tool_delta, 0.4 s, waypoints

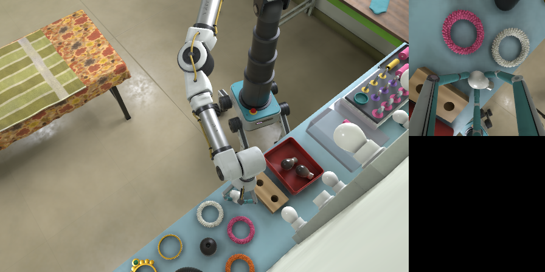R 79 1166 361, -8 100 -6, -74 -2 67, 40, tips 0 -26 199, 23 13 199, -23 13 199. Base. Camera 1194, -3 88 47, 100 4 0

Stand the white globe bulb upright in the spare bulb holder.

R488497453521492495485t500509498i487493496m513493496 B500500500
